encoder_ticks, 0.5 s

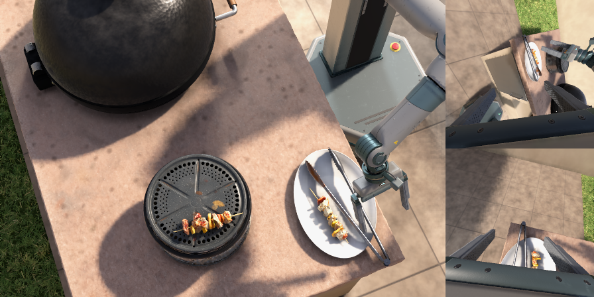R joints 105 -15 119 92 109 62 -91, 751 -420 216, 50 5 -86, 10 -99 0, 128. L joints 88 23 -83 70 -56 71 -151, 699 -18 313, -15 -69 -71, -15 -69 71, 128. Torso joints 865. Camera 1067 -931 2080, -34 8 -94, 36 93 -5
3244,1875,3402,3100,3290,2754,1007,128,3048,2315,1107,2847,1412,2851,335,128,865

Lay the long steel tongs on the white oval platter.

3250,1873,3398,3107,3281,2761,1009,128,3048,2316,1107,2848,1412,2850,335,128,865
